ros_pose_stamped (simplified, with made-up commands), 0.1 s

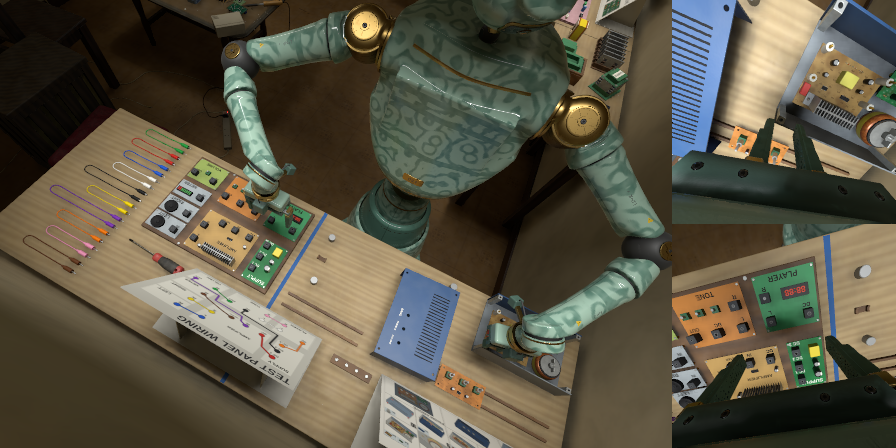R 394 -313 130, 0 1 -100, 0 100 1, 110. L 420 380 106, -1 -1 -100, -21 98 -1, 27. Base. Camera 767 -8 1034, -43 -13 -89, -46 88 10
right_pose: {position: {x: 0.3939, y: -0.3130, z: 0.1302}, orientation: {x: -0.002, y: 1.000, z: 0.003, w: 0.001}}
right_gripper: {position: 0.1100}
left_pose: {position: {x: 0.4204, y: 0.3805, z: 0.1062}, orientation: {x: 0.108, y: -0.994, z: 0.004, w: 0.006}}
left_gripper: {position: 0.0272}
base: {forward: 0.0000, left: 0.0000, turn_left: 0.000}

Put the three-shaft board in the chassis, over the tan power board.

right_pose: {position: {x: 0.3941, y: -0.3131, z: 0.1300}, orientation: {x: -0.002, y: 1.000, z: 0.004, w: 0.001}}
left_pose: {position: {x: 0.4711, y: 0.3733, z: 0.1028}, orientation: {x: 0.060, y: -0.998, z: 0.001, w: 0.002}}
base: {forward: -0.0002, left: 0.0000, turn_left: 0.000}
